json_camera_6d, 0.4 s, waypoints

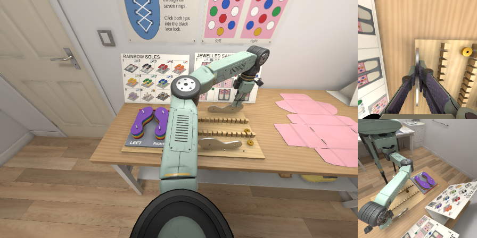R 321 -89 670, 0 70 71, -4 71 -70, 6. Base. Head 3 45. Camera 497, 0 -71 -71
{"arm": {"position": [0.321, -0.089, 0.670], "rotation": [0.999, 0.027, -0.030, -0.040, 0.711, -0.702], "gripper": 0.006}, "base": [0.000, 0.000, 0.000], "head": [0.051, 0.785]}

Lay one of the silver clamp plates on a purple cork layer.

{"arm": {"position": [0.314, -0.154, 0.603], "rotation": [1.000, 0.020, -0.013, -0.024, 0.710, -0.704], "gripper": 0.000}, "base": [0.000, 0.000, 0.000], "head": [0.050, 0.785]}
